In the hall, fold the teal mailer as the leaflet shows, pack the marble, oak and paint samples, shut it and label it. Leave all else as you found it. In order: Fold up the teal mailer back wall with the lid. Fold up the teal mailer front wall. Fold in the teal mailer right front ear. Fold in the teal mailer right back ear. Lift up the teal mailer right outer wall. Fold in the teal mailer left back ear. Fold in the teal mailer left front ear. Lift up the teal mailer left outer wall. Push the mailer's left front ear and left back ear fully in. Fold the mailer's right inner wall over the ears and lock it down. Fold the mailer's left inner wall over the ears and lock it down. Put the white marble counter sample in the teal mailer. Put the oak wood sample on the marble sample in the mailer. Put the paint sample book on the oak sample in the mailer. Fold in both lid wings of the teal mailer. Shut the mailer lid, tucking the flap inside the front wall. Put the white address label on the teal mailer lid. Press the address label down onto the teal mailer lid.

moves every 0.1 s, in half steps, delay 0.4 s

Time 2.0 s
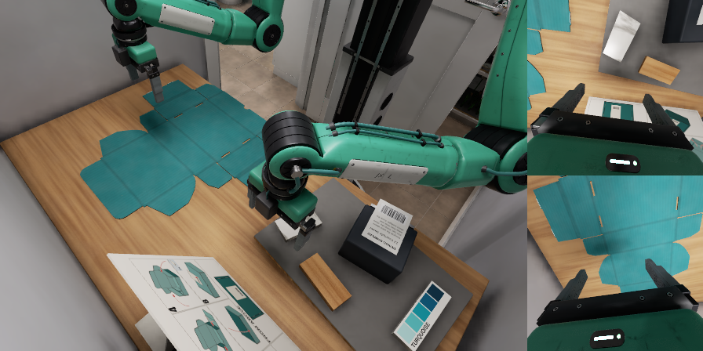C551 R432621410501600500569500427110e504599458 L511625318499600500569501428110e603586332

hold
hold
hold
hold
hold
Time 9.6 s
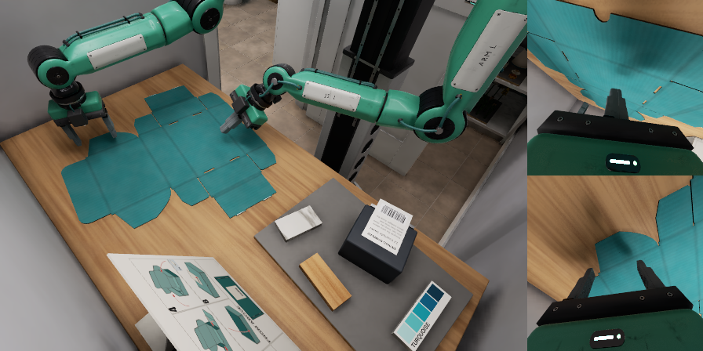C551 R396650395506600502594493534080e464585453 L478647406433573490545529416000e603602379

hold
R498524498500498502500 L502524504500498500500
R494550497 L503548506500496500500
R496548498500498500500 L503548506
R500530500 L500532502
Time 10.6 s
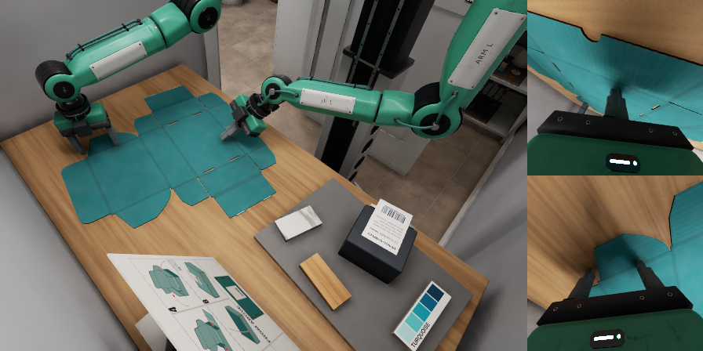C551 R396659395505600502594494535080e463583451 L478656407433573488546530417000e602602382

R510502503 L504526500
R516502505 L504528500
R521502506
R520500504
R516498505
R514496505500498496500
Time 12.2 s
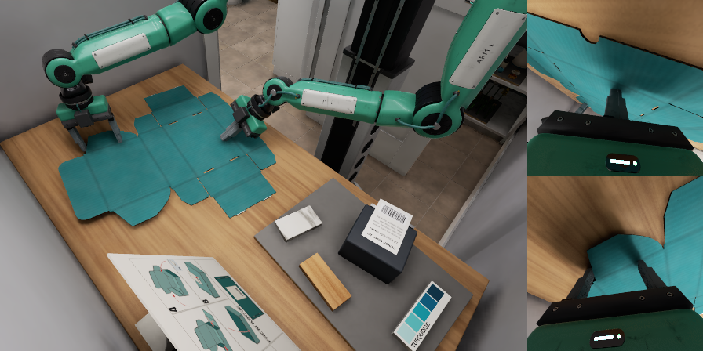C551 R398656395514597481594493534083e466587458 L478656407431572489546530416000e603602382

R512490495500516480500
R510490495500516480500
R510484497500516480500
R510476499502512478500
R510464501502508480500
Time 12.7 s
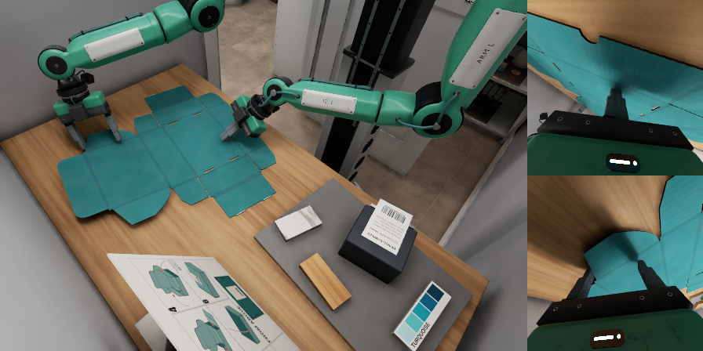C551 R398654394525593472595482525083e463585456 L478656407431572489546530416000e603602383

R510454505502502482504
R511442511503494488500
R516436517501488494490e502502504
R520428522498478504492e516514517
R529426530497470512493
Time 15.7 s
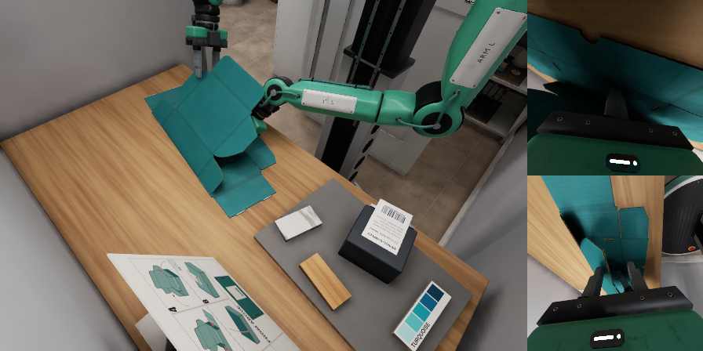C551 R465632446498588452577532555046e525574543 L478656407431572488546530416000e602602383

R410444438504500500500e396540441
R410454436504502500500e391534431
R406460436506502499500e391526428
R406466440508502501500e395520425
R411464446510504503495e401508429
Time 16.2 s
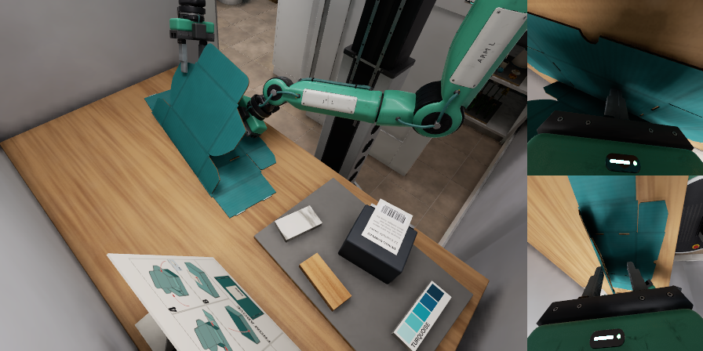C551 R452622437498588453578531555045e506581534 L478656407431572488546530416000e602602383

R422458461510504505500e414498439
R440450479511504507500e432490460
R491460515507502505500e480490506
R542476546e530490547
R574498566e565490570
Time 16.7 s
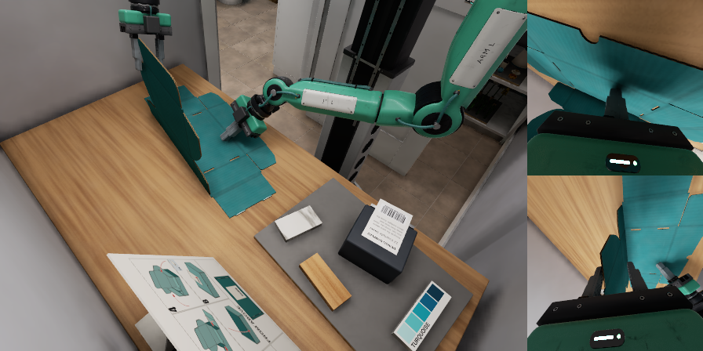C551 R431613422497591459578528555040e483585519 L478656407431572488546530416000e602602383

R576508563e575488570
R550510538
hold
R500502498
hold
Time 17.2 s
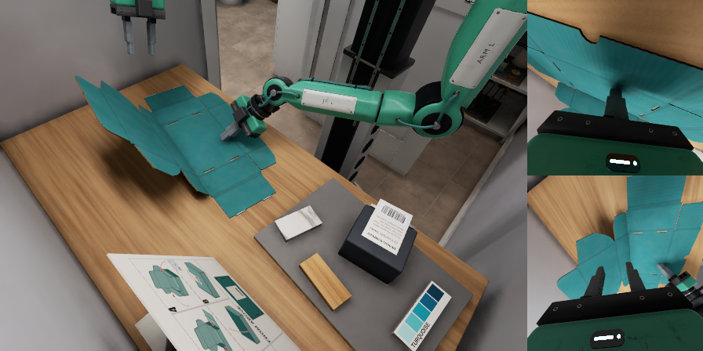C551 R434605430493593463578528556040e486582526 L478656407431572488546530416000e602602382

R506506499502500500509 L504526498
R534532501508502499500 L504508498
R566560500514504499510 L504488496501500494500e495500486
R584572500518506498500 L497474492507502489500
R592574500520506498508 L489466485515504485500
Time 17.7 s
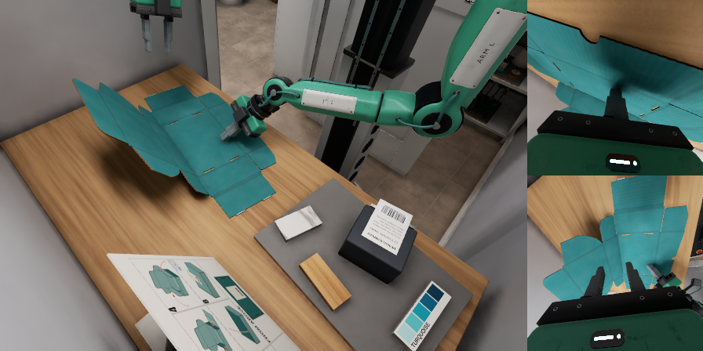C551 R438606433493593463578528556040e489582528 L478656407431572488546530416000e602602383

R590574498518508496500e557518487 L482476478524508474500
R588576498518510496507e562520480 L475488472531510467500
R586576494518512496500e562522474 L469494471535512463500
R586576492518512498508e560522471 L469494469537512461500
R588576492518514498500e561520468 L471494468537512461500
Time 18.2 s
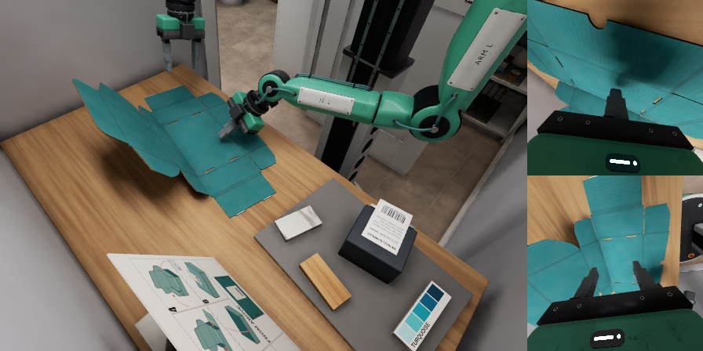C551 R454621433493597475581520556065e498584528 L477652406437577493547531417000e600602378

R583568490516514499500e557516467 L473494470535512465500
R554542493510508499500e534510477 L484494483522508478500
L495496492
L502498500
hold
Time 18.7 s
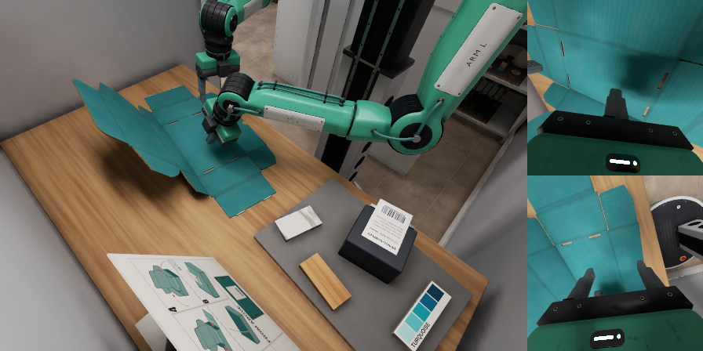C551 R479643431494600494588508548080e518591520 L468650397469591528551540424000e575596363

hold
R502500500
hold
R500502500 L504500498
R500502500
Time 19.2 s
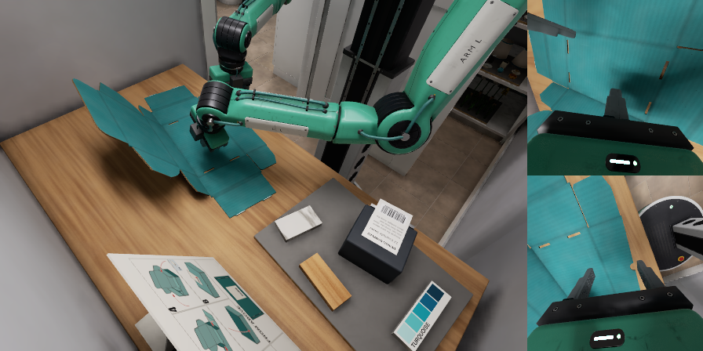C551 R483647431494600497589507546080e519591519 L467649396476591534552542426000e572595362

L504500500
R502500500
hold
R502500500
R502500500e500496496 L502500500e498492500
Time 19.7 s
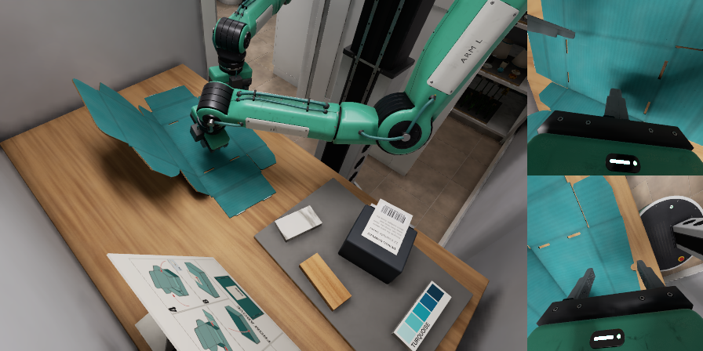C551 R483647431494600497589507546080e519591519 L467650395476591534552542426000e573595362

Re501486494 Le498484504
Re501476494 Le497474506
Re501472494 Le495470507
R502498500500500500500e499472494 Le496470504
Re500478496 L502498500e496476504
Le498486502
hold
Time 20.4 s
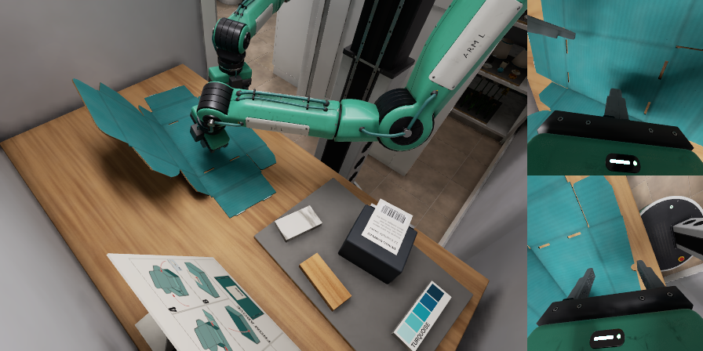C551 R483647431494600497589506546080e520588519 L467650395476591534552542426000e573592363

hold
R504502500 L504502500
R510532503 L504520500502500500500
R515562507 L502540500
R510562505 L502540500
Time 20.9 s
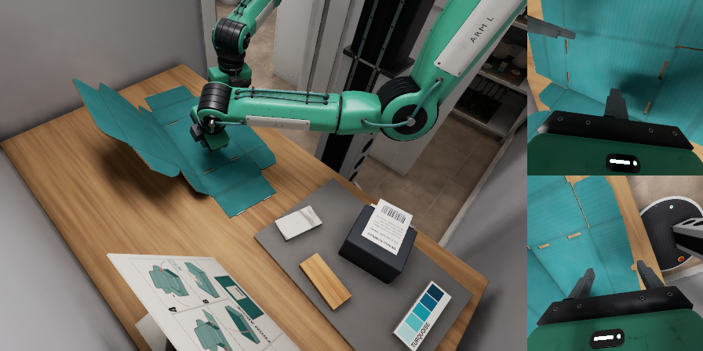C551 R483647431495600497589506546080e520584518 L467650395476591534552542426000e572587363

R504542502 L502528500
R502520500 L502522500
L502526500
L502526500
hold
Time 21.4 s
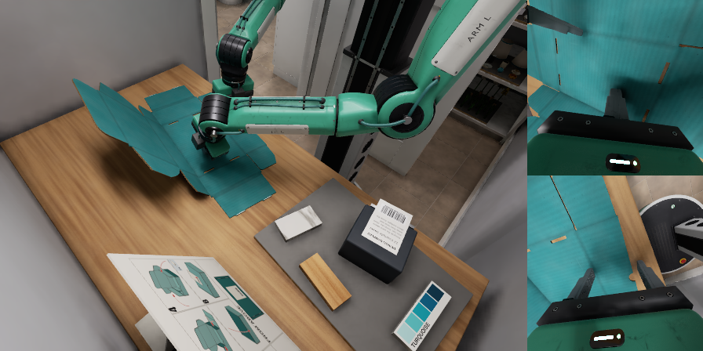C551 R484659431495600497589506546080e521584517 L467657395476590535552543426000e571587365

hold
R493506495 L508528503
R485504489 L510532505
R479502486498502502500 L513532507
R476500482
R483498487
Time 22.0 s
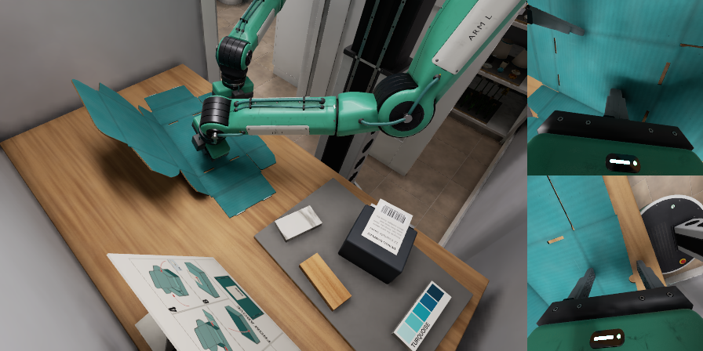C551 R484659431495600498589505546079e520584517 L467657395475590536552543426000e570587365

hold
hold
hold
R485496491494502505500
R485494491488502501500
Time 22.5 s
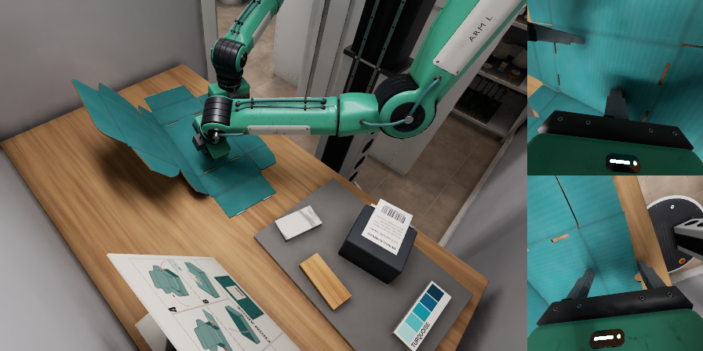C551 R482659430497600499589503546083e518586514 L467657395474590535551544426000e571587365

R485490491480500498507
R487488489476498496500
R489488489476498496500
R489488491476498496500e500486526
R489488491476496496500e500486526
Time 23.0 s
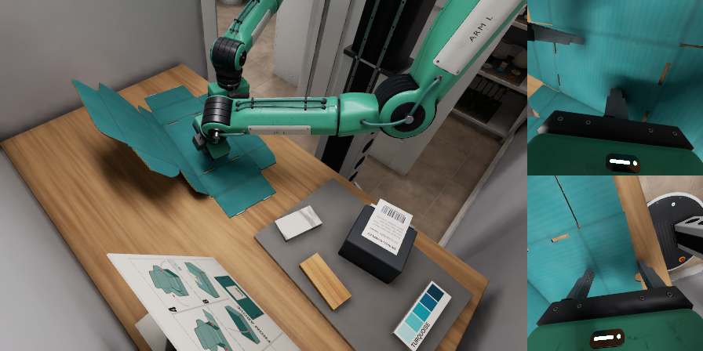C551 R482659430499600493588505547083e517584517 L467657395474590535551544426000e571587365

R489490491478494500500e496486524
R489488491480492504500
R491486489483490508500
R493486489485486511500
R504490496487484511500
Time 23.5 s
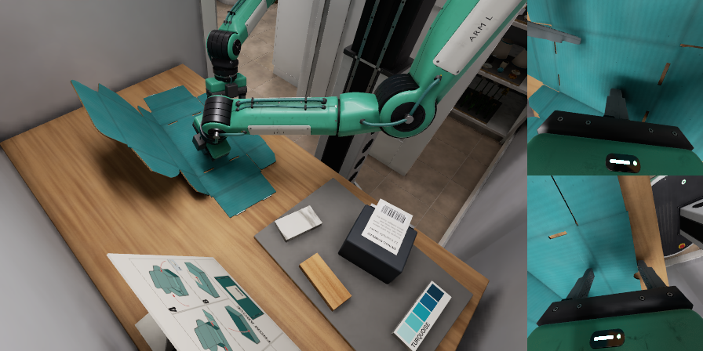C551 R482657429505596474586509550083e516580525 L467657395474590535552544426000e571587365

R504488498487484511500 L512532505500500496500
R504486498487486513500
R504484498487490515500
R504480500489494517500
R504478502491498517495
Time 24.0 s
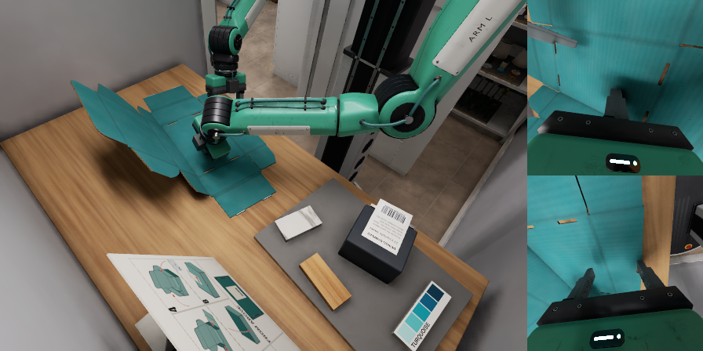C551 R481654427502593462579521557080e515577529 L467657395474590535552544426000e571587365

R500474500495504516500
R494474499503510514482
R483476493512514505500
R472480484518516494486e510532453
R462484475519512486500e477540444
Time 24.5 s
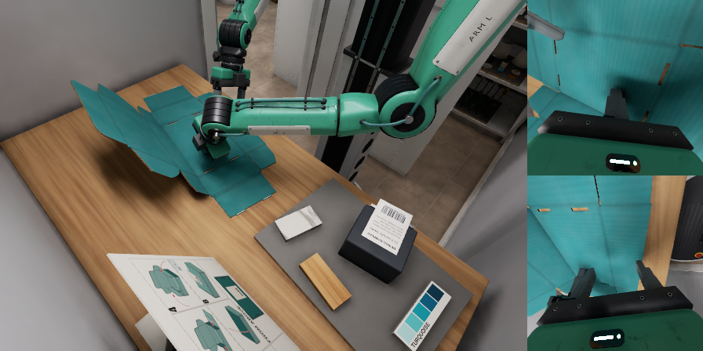C551 R482650427492588454571538559075e517574535 L467657395474590535552544426000e571587365

R455490470516506482497e451538442
R453498470513502485500e443532447
R455506470507500489500e450524452
R461510473e462518461
R466512477502500498500
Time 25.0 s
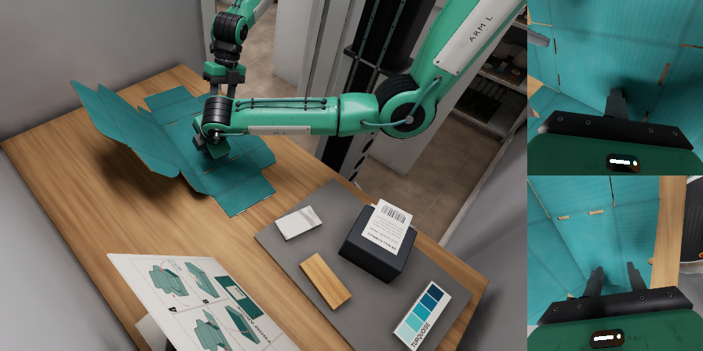C551 R474644422490594468579527555040e519581524 L467657395474590535552544426000e571587365

R481508488
R493502495
R500500500
hold
hold
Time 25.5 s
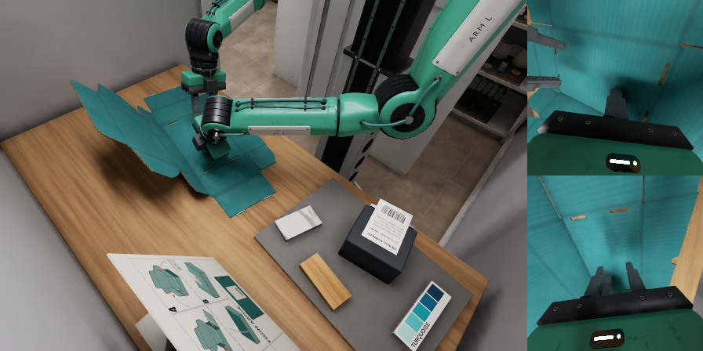C551 R465646416496596471580521556040e509585514 L467657395474590535552544426000e571587365

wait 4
R539498533516510499522
R578500563530520497540
R589514568532522499500e573496511
R576530559528518499500e567496504
R552546540520512498500
